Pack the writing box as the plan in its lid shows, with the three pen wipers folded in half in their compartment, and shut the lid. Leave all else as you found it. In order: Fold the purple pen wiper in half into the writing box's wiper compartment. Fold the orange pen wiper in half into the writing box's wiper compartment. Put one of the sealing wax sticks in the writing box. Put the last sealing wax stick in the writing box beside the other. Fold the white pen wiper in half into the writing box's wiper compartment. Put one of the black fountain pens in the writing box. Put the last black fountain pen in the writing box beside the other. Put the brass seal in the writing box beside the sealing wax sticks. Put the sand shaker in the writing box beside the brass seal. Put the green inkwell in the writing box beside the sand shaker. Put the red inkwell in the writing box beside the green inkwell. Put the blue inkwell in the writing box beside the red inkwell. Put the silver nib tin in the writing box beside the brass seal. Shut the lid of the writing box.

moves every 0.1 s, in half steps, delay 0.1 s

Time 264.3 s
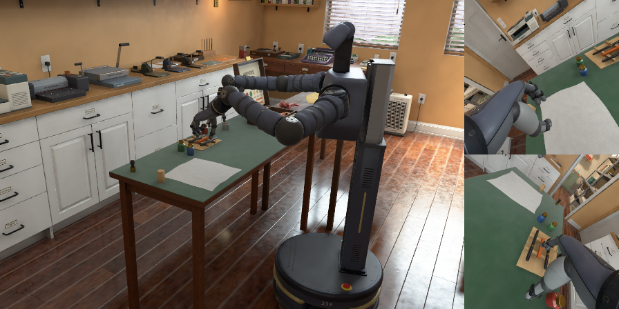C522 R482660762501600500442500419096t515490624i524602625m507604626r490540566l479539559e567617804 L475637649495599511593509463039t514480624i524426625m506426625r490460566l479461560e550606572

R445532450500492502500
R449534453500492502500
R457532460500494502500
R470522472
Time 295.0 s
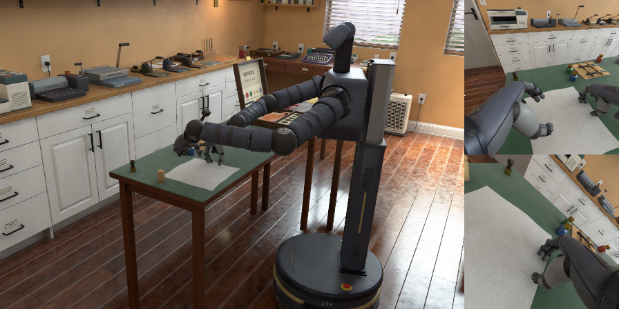C522 R485679681501600500413501549030t515525624i524575625m506566624r490540566l479539559e546626740 L464652638529581552587500451055t515488624i524418625m507418625r490460566l479461560e546617577

Rt503530489i499484496m499486495l501500497
Rt502520492i498485497m499490497r500500497l501500497
Rt501510496i499487497m500493498r500500497
Rt497482509i501508503m501503505r500500504l500500503
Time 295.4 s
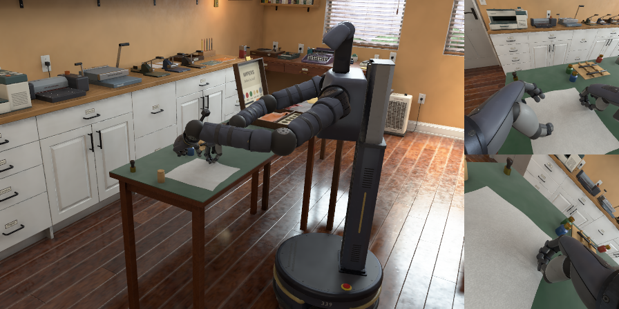C522 R484679681500600500413500550000t518553615i523562623m505553621r490540562l479539556e546627740 L464652638529581551587500451055t515488624i524418625m507418625r490460566l479461560e546617577

Rt497483509m501503505
Rt497488507i501510502m500501503 L500500500
Rt499497503m500497501
R500502500500500500500t499498502m500496501
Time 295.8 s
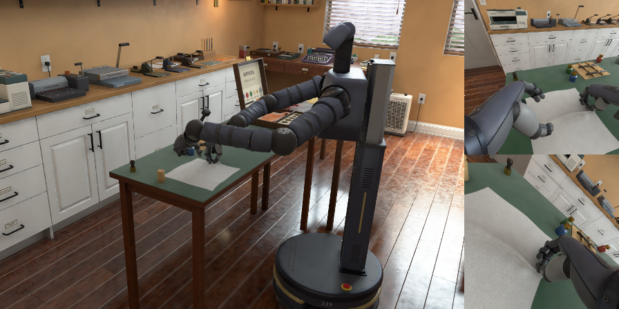C522 R485679681500600500413500549002t516544623i523569625m506553625r490540566l479539559e546626740 L464652638529581551587500451055t515488624i524418625m507418625r490460566l479461560e546617577

R500502500t499500502
Rt499501501m500495500
Rt499503500m500495499
Rt499504499i500499500m500498499
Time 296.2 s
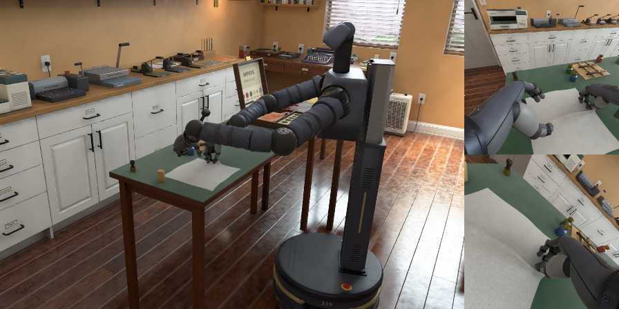C522 R484679681500600500413500550003t516544625i524572625m506551626r490540566l479539559e546626740 L464652638529581551587500451055t515488624i524418625m507418625r490460566l479461560e546617577

Rt500513495i499493499m499493496r500500498l500500499
Rt502523489i499488498m498488493r500500497l500500497
Rt502527485i499487496m498485491r500500497
Rt498493503i501500501m502499501r500500501l500500502
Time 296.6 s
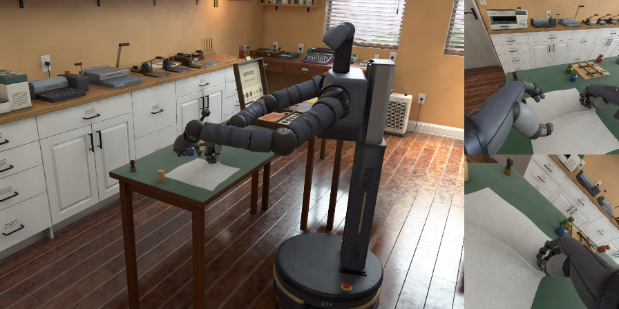C522 R484679681500600500413500549000t517559618i523565624m505541620r490540564l479539557e546626740 L464652638529581551587500451055t515488624i524418625m507418625r490460566l479461560e546617577

R500498500t498488506i500499501
R500494500
R498490500i500496500
R500486500i500495500
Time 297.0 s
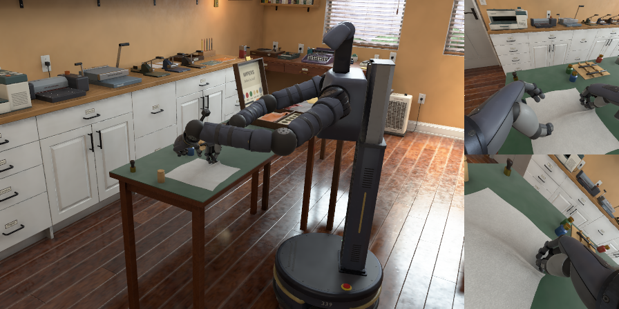C522 R484678681500600500413500549000t518552623i524564625m506543623r490540566l479539560e545626740 L464652638529581552587500451055t515488624i524418625m507418625r490460566l479461560e546617577

R500484500t497495501i500494500m501506502
R502484500t498490501i500493500m501512502
R504484497t497488502i500493500
R503488495t497487501i500499500m501511502
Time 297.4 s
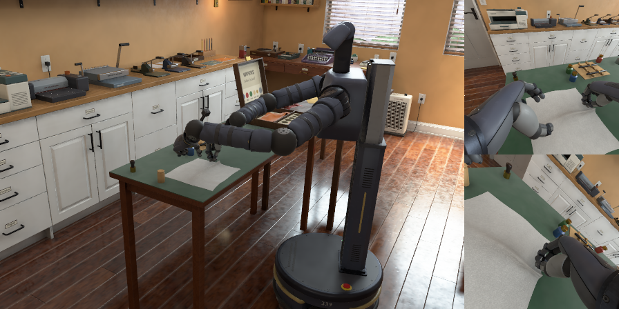C522 R485675681500600500413500549000t518545624i524557626m506550624r490540566l479539560e545625740 L464652638529581551587500451055t515488624i524418625m507418625r490460566l479461560e546617577

R505492495t497492501i500500499m500507502
R505496495t499491500i500506500m500509501
R503498495t499495500i500503500m500504500e497490496
R503500495500502500500t500493500i500507500m500507500e497488495
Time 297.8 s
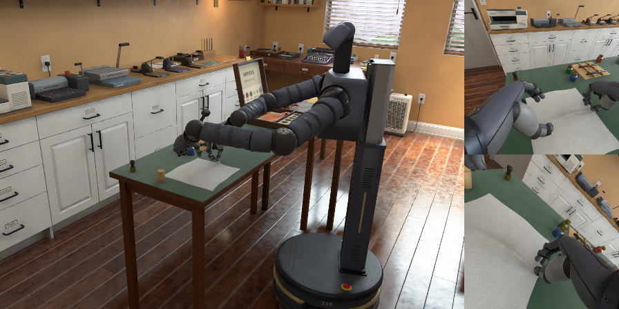C522 R486674679500600500413500549012t515533625i524561626m507561625r490540566l479539560e545624739 L464652638529581551587500451055t515488624i524418625m507418625r490460566l479461560e546617577

R503500495
R505502497500504498500t500493500i500507500m500507500
R504500497
R504500497t500493500i500506500m500506500
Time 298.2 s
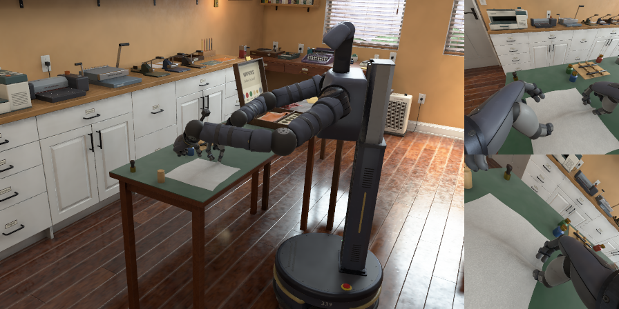C522 R486674679501600500414501551027t515526625i524568625m507568625r490540566l479539560e545623738 L464652638529581551587500451055t515488624i524418625m507418625r490460566l479461560e546617577

R502500500500502500500t500494500i500505500m500506500
R502500500
hold
hold
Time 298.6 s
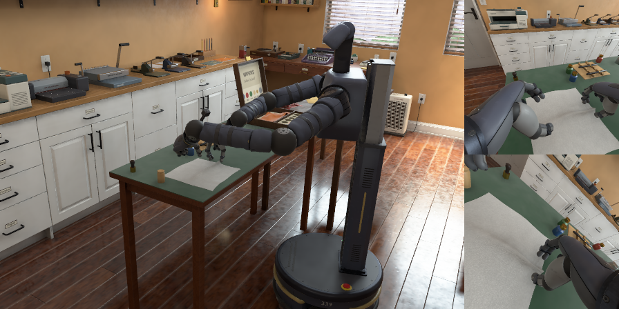C522 R487674678501600500415501552038t515520625i524573625m507574625r490540566l479539560e545623738 L464652638529581551587500451055t515488624i524418625m507418625r490460566l479461560e546617577

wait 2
R500502500
R500504500500502500500
R500508502500504500500
R500512502500506502500
R500514500500506502500
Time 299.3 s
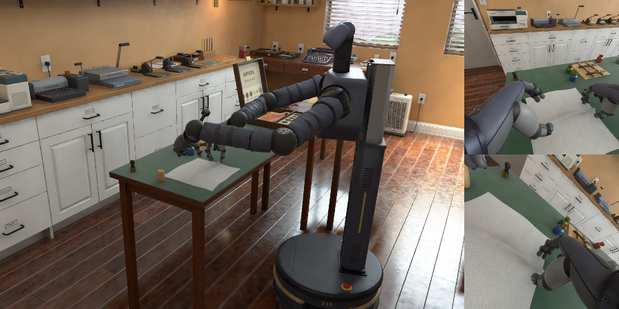C522 R487675678501600500416501554038t515520625i524573625m507574625r490540566l479539560e545624737 L464652638529581551587500451055t515488624i524418625m507418625r490460566l479461560e546617577

R500514500
R500512502500502500500
R500510502
R500508500
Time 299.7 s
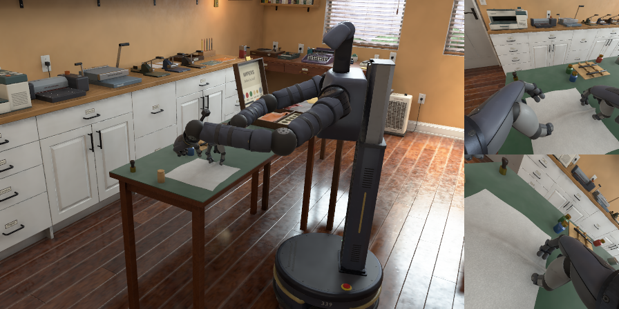C522 R487678678500600500417500556038t515520625i524573625m507574625r490540566l479539560e546625736 L464652638529581552587500451055t515488624i524418625m507418625r490460566l479461560e546617577

R500506500
hold
R500502502
Rm499500500
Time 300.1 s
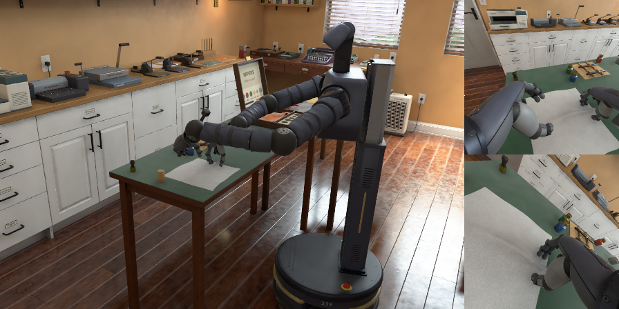C522 R487679678500600500417500556038t515520625i524573625m506573625r490540566l479539560e546626736 L464652638529581552587500451055t515488624i524418625m507418625r490460566l479461560e546617577

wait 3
Rt500505500i500495500m500496500
Rt500506500m500495500
Ri500494500
Rt500507500i500494500m500495500
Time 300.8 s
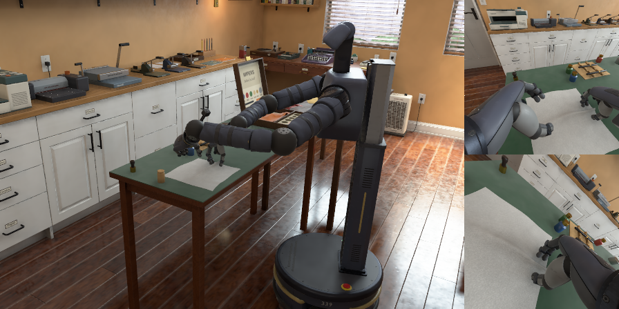C522 R487679678500600500417500556031t515523625i524568626m506569625r490540566l479539560e546626736 L464652638529581552587500451055t515488624i524418625m507418625r490460566l479461560e546617577

Ri500494500m500495500
Rt500508499i499494500m500495500
Rt500503499i499494500m500495500
Ri500494500m500495500
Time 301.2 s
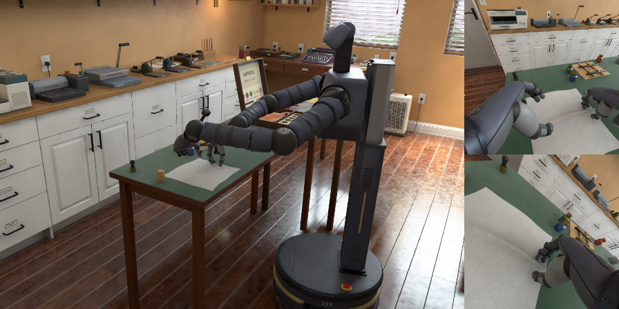C522 R487679678500600500417501556020t515527625i524561626m506563625r490540566l479539560e546626736 L464652638529581552587500451055t515488624i524418625m507418625r490460566l479461560e546617577

Ri500494500m500495500
Ri500493500m500495500
Ri500492499m500495500
Ri500491498m500495500
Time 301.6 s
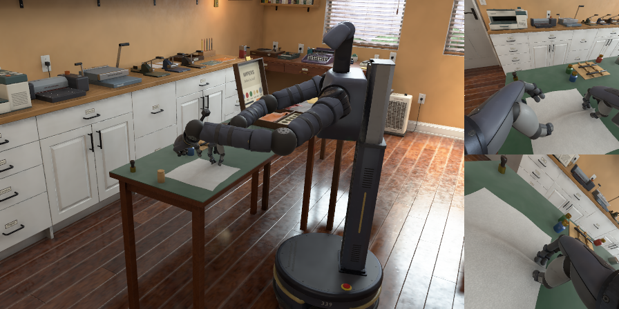C522 R486679679500600500417500556014t515527624i525555627m506557625r490540566l479539560e546626736 L464652638529581551587500451055t515488624i524418625m507418625r490460566l479461560e546617577

Ri499497499m500495500
Rm500495500
Rt501506499i499498499m500498499
Rt502518496i498491497m500493496r500501498l500500498
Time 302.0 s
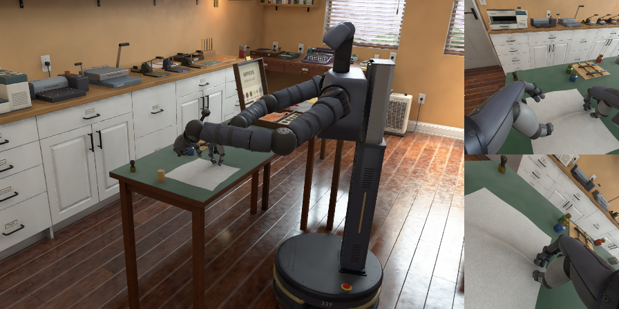C522 R486679679500600500417500556009t515528624i524551625m506553626r490540566l479539560e546626736 L464652638529581551587500451055t515488624i524418625m507418625r490460566l479461560e546617577

Rt500505500i500497500m500496500r500500501l501500500
Rt499502501i501499500m500497501
Rt499497501i500502501m500496501l500500501
Rt500509498i499496499m500496498r500500499l500500499
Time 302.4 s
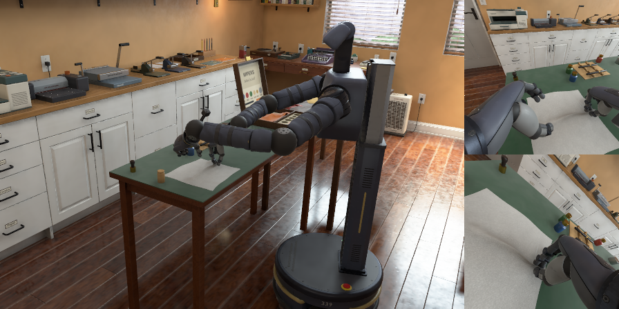C522 R486679679500600500417500556001t515533625i524549625m506548626r490540566l479539560e546626736 L464652638529581551587500451055t515488624i524418625m507418625r490460566l479461560e546617577

Rt502521493i497490496m499491495r500500497l500500498
Rt503531487i495485493m498487491l501500497
Rr500500497
Rt503530487m498486492r500500497l501500497
Ri494485493
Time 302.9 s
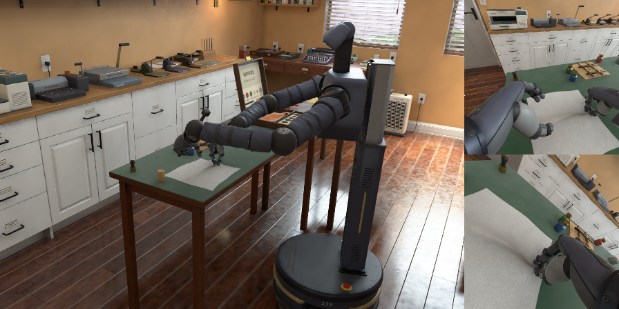C522 R486679679500600500417500556000t515535624i524548625m507548625r491540563l479539557e546626736 L464652638529581551587500451055t515488624i524418625m507418625r490460566l479461560e546617577

Rt503530487r500500497l500500498
Rt503531487l500500498
Rm498485491r499500497l500500498
Rl500501498
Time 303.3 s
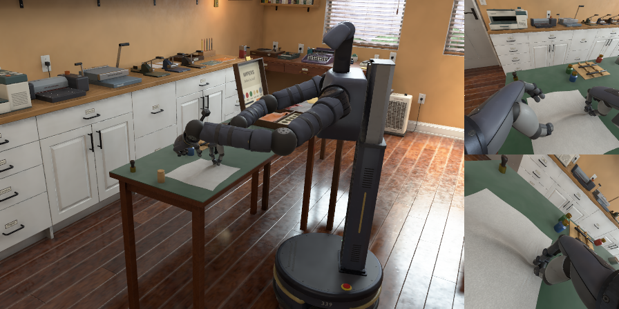C522 R486679679500600500417500556000t515535624i525547625m506548625r491540559l479539554e546626736 L464652638529581551587500451055t515488624i524418625m507418625r490460566l479461560e546617577

Rr500501498
Rl500501499
R502500500l500501499
R502496500r499501499
R500490500l500501499
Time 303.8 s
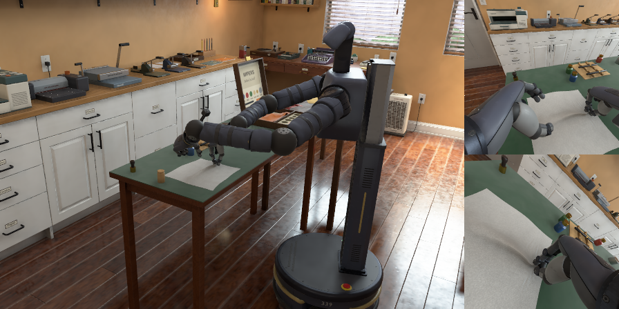C522 R487679678500600500417500556000t515535624i525547625m506548626r490541557l478541551e546626736 L464652638529581551587500451055t515488624i524418625m507418625r490460566l479461560e546617577

R498484500r499502499
R500480502502498500500
R500478502504498499500
R500476502504498497500
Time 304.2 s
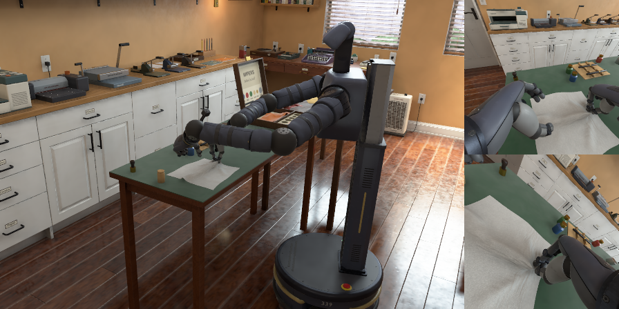C522 R487675679501600501417500555000t513536624i524545624m506547625r490542556l478542551e545624736 L464652638529581551587500451055t515488624i524418625m507418625r490460566l479461560e546617577

R500472502505498497500e493476497
R503470504505498497500e489466496
R503466504507498494500e491460498
R503462505509498494500e492462493
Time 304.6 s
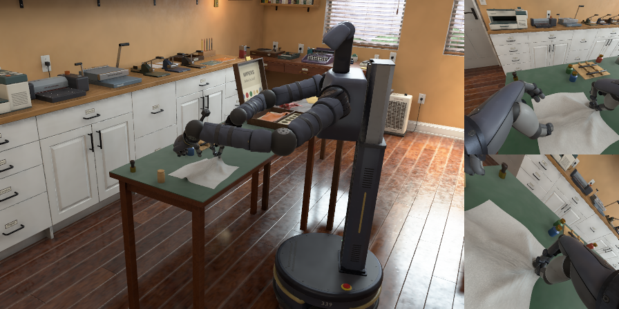C522 R487668679504600505416500554000t513536624i524545624m506547625r490542556l478542551e543617736 L464652638529581551587500451055t515488624i524418625m507418625r490460566l479461560e546617577

R504460507511498494500
R504462507511498492500
R504462509511498494500e497468495
R504464511509498494500e496460501
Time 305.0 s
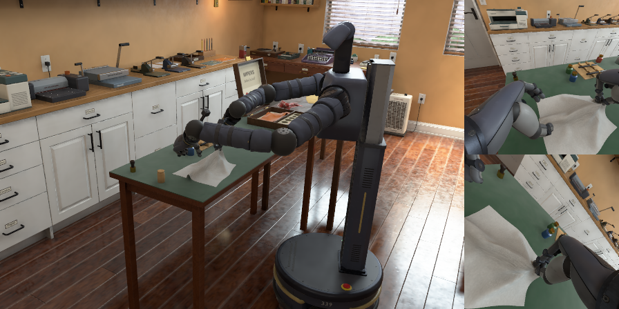C522 R488660681508599513415500553000t513536624i524545624m506547625r490542556l478542551e543611734 L464652638529581552587500451055t515488624i524418625m507418625r490460566l479461560e546617577

R504464511509498494500e496460499
R507466513509498494500
R509466514507498494500
R508464517507500496500e497466507
